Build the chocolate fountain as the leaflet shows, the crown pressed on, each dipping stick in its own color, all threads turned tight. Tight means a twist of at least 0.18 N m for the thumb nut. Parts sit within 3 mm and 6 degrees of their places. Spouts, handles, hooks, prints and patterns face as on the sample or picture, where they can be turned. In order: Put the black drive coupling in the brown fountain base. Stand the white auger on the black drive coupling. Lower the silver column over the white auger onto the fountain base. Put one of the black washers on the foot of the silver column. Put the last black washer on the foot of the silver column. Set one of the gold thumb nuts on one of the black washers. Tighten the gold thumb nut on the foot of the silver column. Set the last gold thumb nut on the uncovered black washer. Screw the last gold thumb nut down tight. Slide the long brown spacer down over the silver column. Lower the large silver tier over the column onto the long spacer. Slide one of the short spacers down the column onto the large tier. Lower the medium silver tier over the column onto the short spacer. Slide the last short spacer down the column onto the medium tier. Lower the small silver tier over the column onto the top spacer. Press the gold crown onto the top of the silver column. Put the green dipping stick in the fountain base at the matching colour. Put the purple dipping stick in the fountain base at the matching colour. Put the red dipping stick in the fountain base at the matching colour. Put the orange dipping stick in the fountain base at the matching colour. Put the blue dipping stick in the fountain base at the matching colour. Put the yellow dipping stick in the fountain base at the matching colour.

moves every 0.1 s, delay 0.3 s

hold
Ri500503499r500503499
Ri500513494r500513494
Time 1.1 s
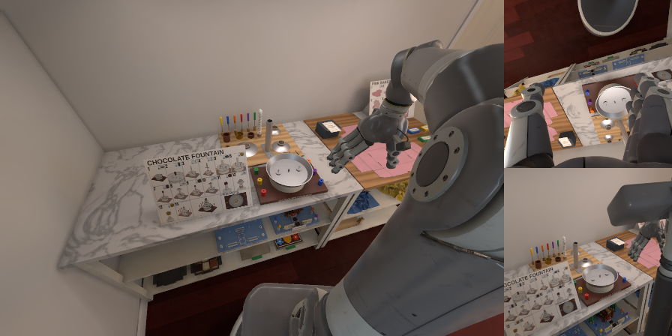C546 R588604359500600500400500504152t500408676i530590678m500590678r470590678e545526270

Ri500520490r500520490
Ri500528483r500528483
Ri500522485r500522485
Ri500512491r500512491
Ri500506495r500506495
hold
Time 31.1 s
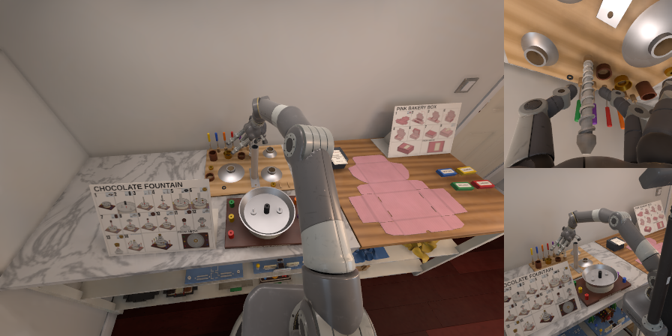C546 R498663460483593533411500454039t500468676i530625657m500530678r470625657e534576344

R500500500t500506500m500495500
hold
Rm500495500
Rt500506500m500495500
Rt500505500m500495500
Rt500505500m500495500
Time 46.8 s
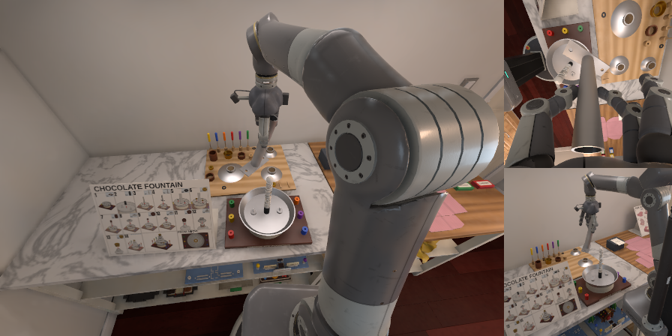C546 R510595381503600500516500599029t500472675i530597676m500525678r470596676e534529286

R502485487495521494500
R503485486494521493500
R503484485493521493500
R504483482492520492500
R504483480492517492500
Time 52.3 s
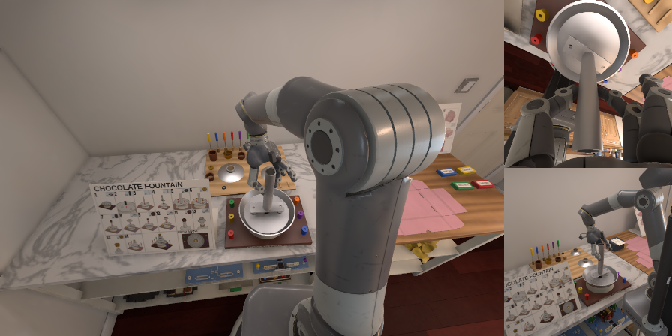C546 R515635359521594473582498557029t500472675i530597676m500525678r470596676e529531292

R500503501
hold
hold
hold
R500502500
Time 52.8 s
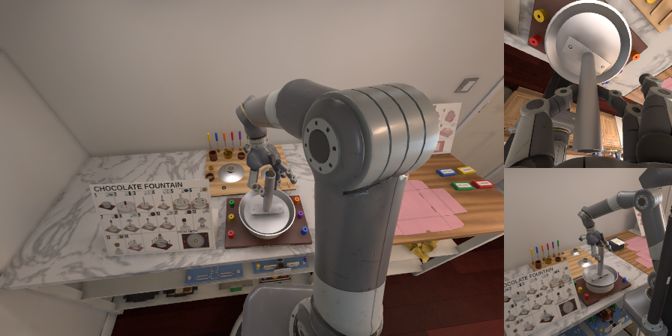C546 R515637359521594472582499557029t500472675i530597676m500525678r470596676e529532292

R500505500
R500506500
R500505500
R500504499
R500503499
hold
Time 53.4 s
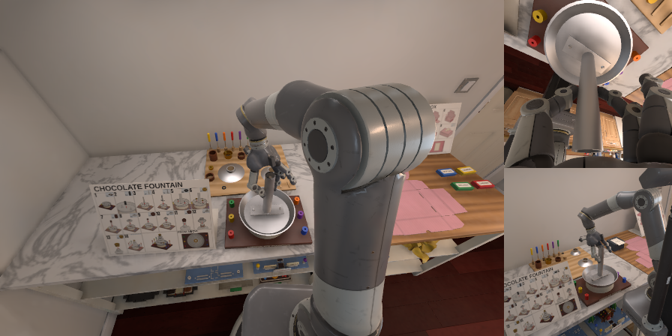C546 R515639359521594472582499557029t500472675i530597676m500525678r470596676e528532293

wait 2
R500500500t500509497m500485495
Rt500501500m500499500
Rt500498500m500501500
Rt500497500m500502500
Rt500496500m500503500
Rt500492500i500508496m500508500r500508496
R499499502i500516491m500508500r500517490
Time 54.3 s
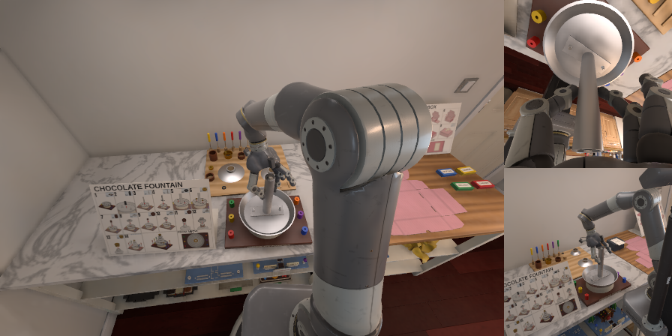C546 R514641359521594473582498557033t500471676i530597676m500527678r470596676e528532294

R497496505i500520487r500517490
R494493508i500515489m500502500r500516489
R492490511i500510492r500514490
R489487514i500509492r500510492
R488487515i500508493r500506495
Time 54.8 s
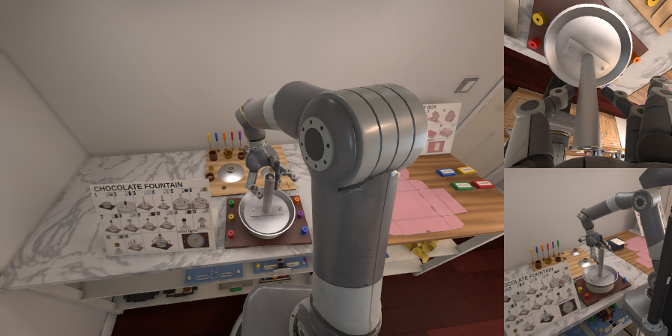C546 R513639360521594473582499557049t500463676i530614666m500535678r470612667e528533294

R493491509r500503497
hold
R504500495i500504496
R506502492
R503500496
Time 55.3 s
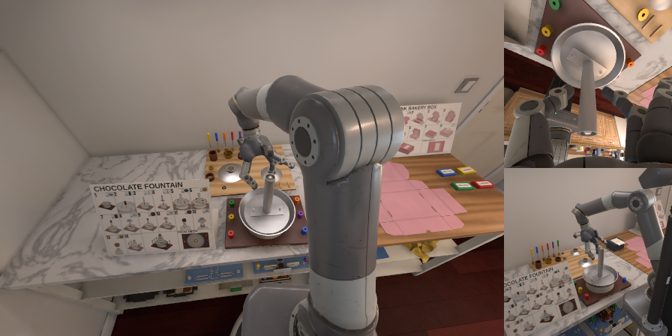C546 R509634367521594473582498557050t500462676i530622660m500535678r470624658e526535298

R500498500i500504496
hold
hold
hold
Rt500497501m500503501
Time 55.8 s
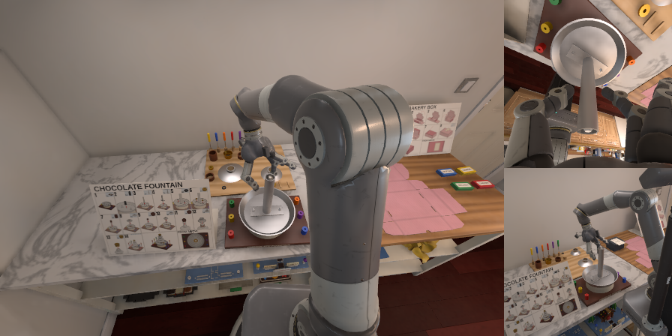C546 R510634365521594473582499557050t500462676i530622660m500535678r470624657e527534297

Rt500484505m500516504
Rt500464505m500535504
Rt500452500m500545500
Rt500463497m500539496
hold
Rt500487496
hold
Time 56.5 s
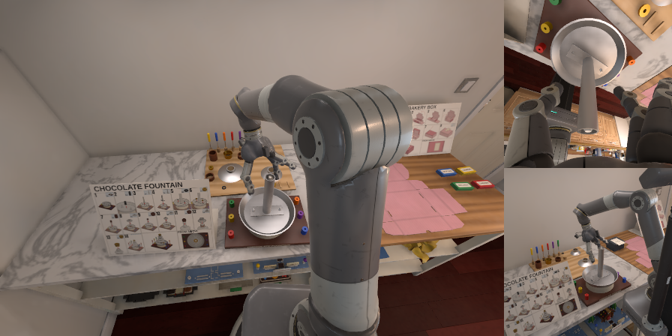C546 R510634365521594473582499557112t500433682i530622660m500568683r470624657e527534297

Rt500495498
R500497500t500507499i500503497m500492499
R500492501t500512500m500488500
R500490504500499501500m500490499
R499491510500498501500t500509499m500490499
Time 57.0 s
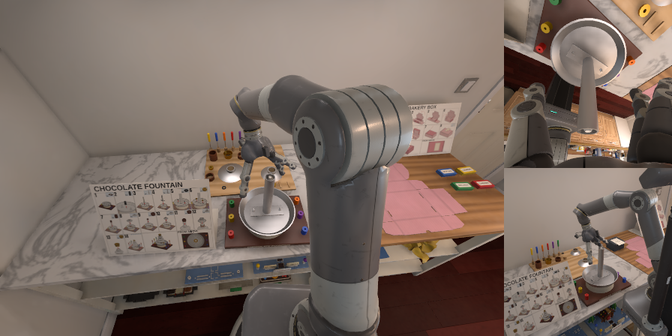C546 R510634365521594473582499557152t500408676i530622660m500590679r470624657e527534297

R497498520500496502500t500507499m500489499
R495507529501492505500t500507499m500488500
R495513535502486507500t500507499m500487500
R494516538502481510500t500507500m500494501
R493517539503477512500t500508500m500495500
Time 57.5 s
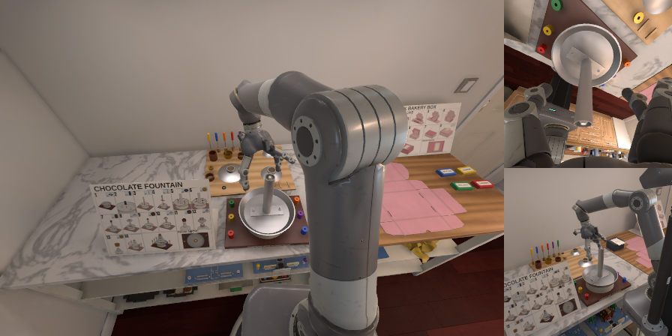C546 R509630370520594473580500560126t500423676i530621661m500572678r470624657e526535300

R494516537505474512500t500508500m500496500
R495513533506473512500t500509500
R495512530507473512500t500502500i500503497m500492500r500499501
R496512528508473511500i500504496m500499500r500501500
R496511527509473510500t500502500m500501500
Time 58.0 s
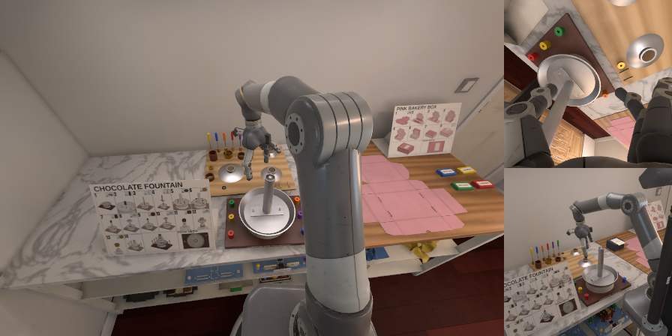C546 R506639390511598483551509586104t500433676i530621661m500560678r470624657e527542312

R495510526509473509500t500504500i500503497
R496510525510473508500r500499501
R496510525511472507500i500503497r500501499
R496510524511472506500i500503497r500501499e518507509
R496509524512473506500i500506494
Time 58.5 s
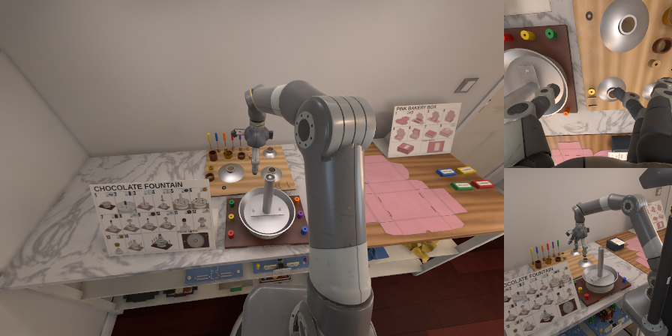C546 R503645406496600498499502600097t500437676i530620661m500558678r470624657e533546318

R496509525513473505500
R496510524513474504500
R495510524514474503500
R495510524515474503500
R496510524515474502500
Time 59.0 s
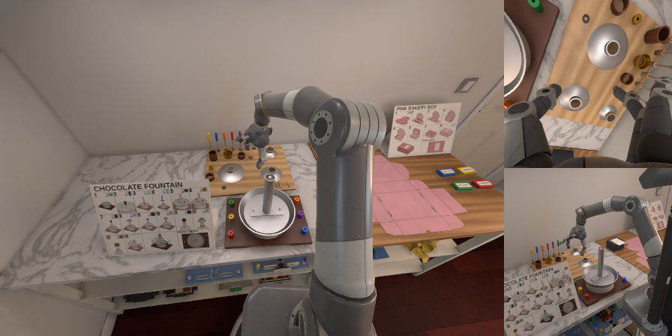C546 R501651421483598513449480584096t500439676i530618663m500558678r470623658e542550323

R496510525516475501500
R496511527517475500500
R495511527518476499500
R495512528518477499500
R495512530519477498500
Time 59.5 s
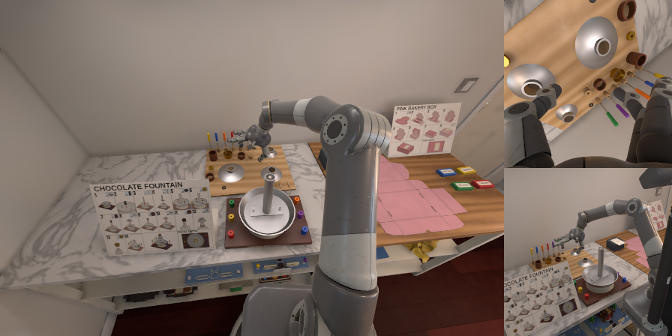C546 R498656435469591526418460541096t500439676i530619662m500558678r470623658e552558330

R494514532520477497500
R493516535519479497500
R492518538519481497500
R493519539517484497500
R494519536513488498500
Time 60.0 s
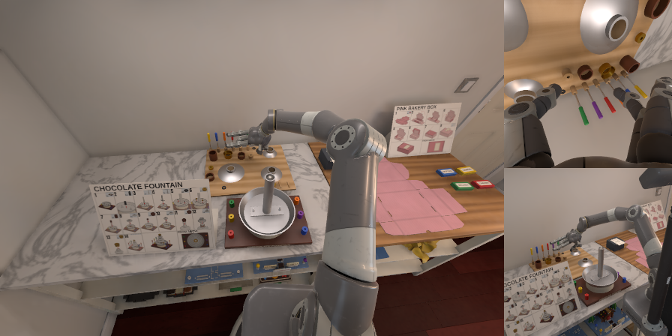C546 R495663451458582539410460486096t500439676i530619662m500558678r470623658e561573339

R494518528509493499500
R495517519505497499500
R497514512
R498512505
R500510501
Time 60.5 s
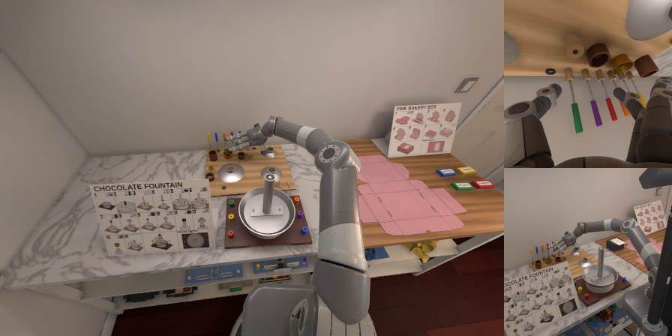C546 R491673471449573546417472452096t500439676i530619662m500558678r470623658e560597349

R500506500
R500503500
R499501500
hold
hold
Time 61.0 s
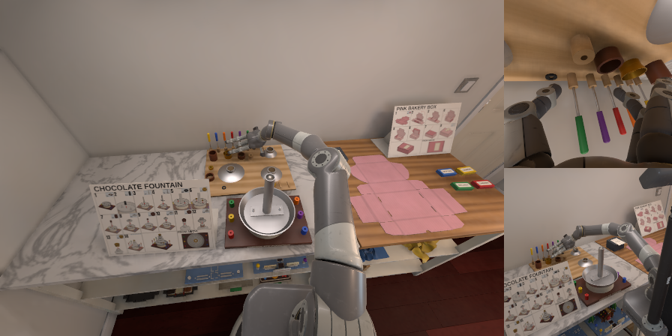C546 R490680474450572548417474451096t500439676i530619662m500558678r470623658e558603352

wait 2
R501503499
R501506499
R501507500
R500506500
R500504500
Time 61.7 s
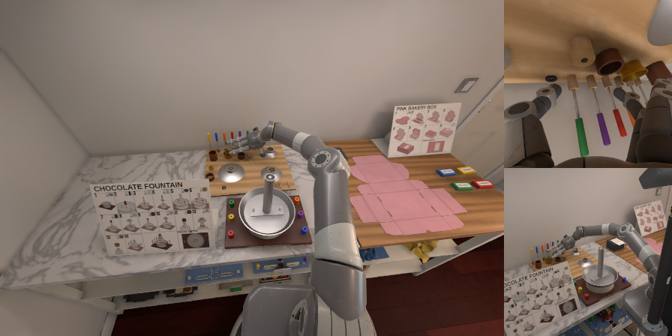C546 R490681474450572548417474451096t500439676i530619662m500558678r470623658e558604352

R500503500
hold
hold
hold
R500501499
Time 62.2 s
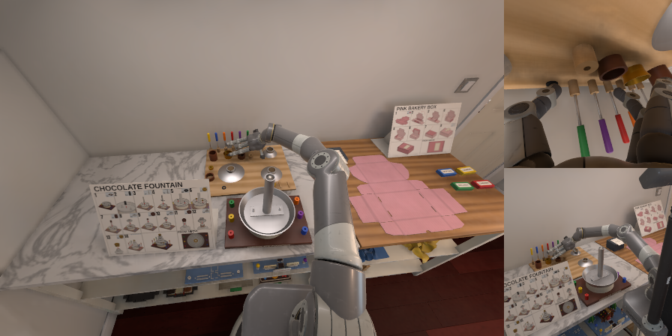C546 R490683474450572548417474451096t500439676i530619662m500558678r470623658e558605352

hold
R500501500
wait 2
R500501499
R501501497
R502501495
R503501493
R503500491
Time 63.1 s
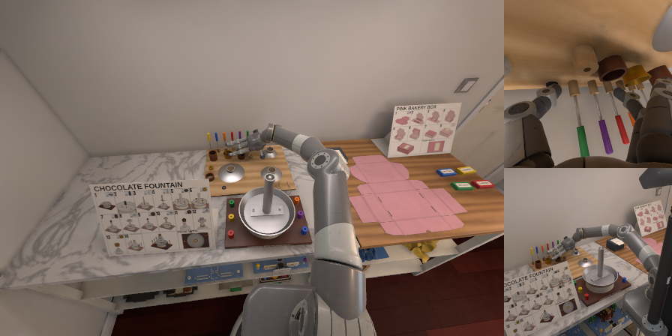C546 R491684474450572548417474451095t500439676i530619662m500558678r470623658e558605352

R504500489
R504501490
R503501492
Rt500499500
hold
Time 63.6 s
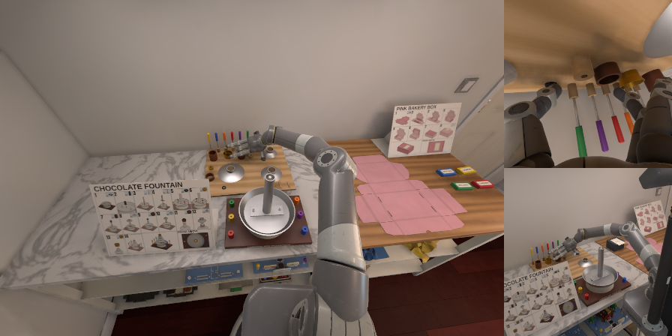C546 R492684470450572548417474451095t500440676i530619662m500558678r470623658e562601350

hold
R501501498
R502501496
R503501494
R504501491
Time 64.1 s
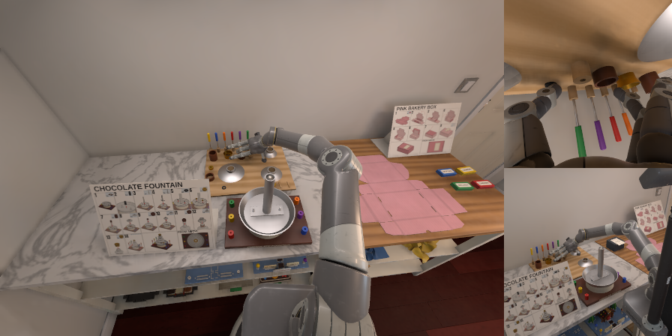C546 R492684468450572548417474451095t500439676i530619662m500558678r470623658e564600349

R506500487
R508500483
R510501482t500499499
R511501481
R511500480
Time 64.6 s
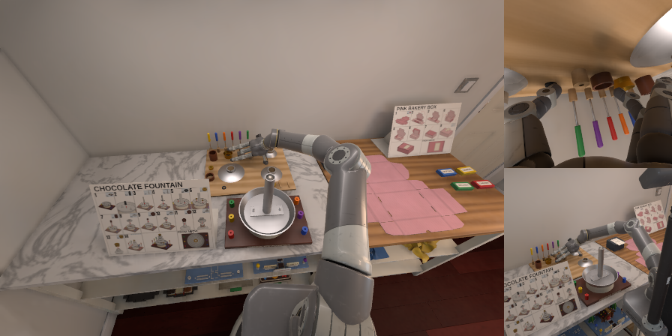C546 R495684462450572548416474451095t500439676i530619662m500558678r470623658e568596347

R512500481t500499500
R513500482
R514500483
R515500484
R515500485
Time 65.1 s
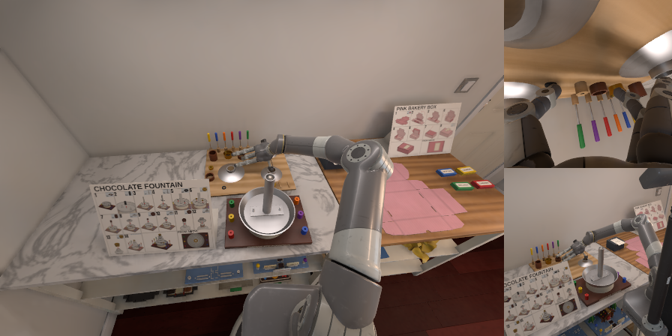C546 R501684452450572548416474451096t500439675i530619662m500558678r470623658e576589342

R513500488t500500501
R510500491
R507501494
R505501496
R504501498
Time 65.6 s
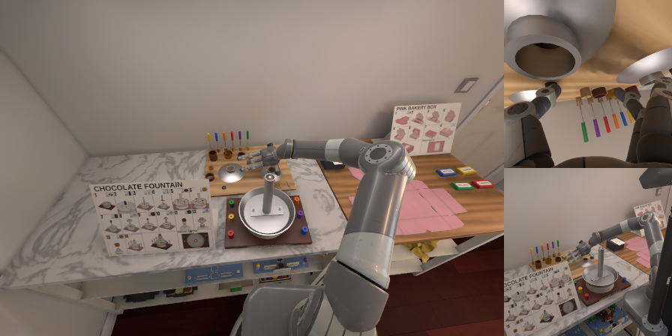C546 R509684444450572548416474451096t500439676i530619662m500558678r470623658e585585336

R503501498
hold
hold
hold
R500496500t500507500m500492500
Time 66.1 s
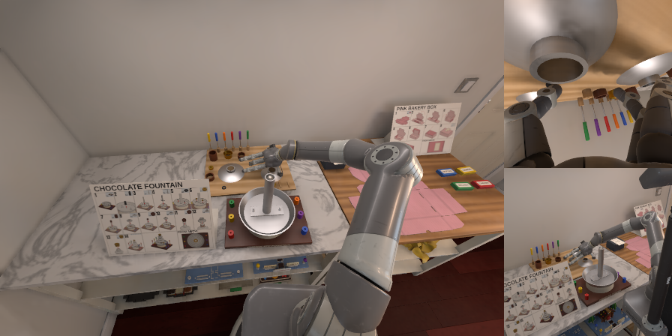C546 R511684442450572548417474451095t500440676i530619662m500558678r470623658e587585334

R500490500t500511500m500488500
R502484503499500498500m500488498
R505482505497500495500t500508498m500488490
R509487509493499490500t500509491m500488484
R514493513490499484500t500511486m500489485
R515499515488500481500t500512484m500489491
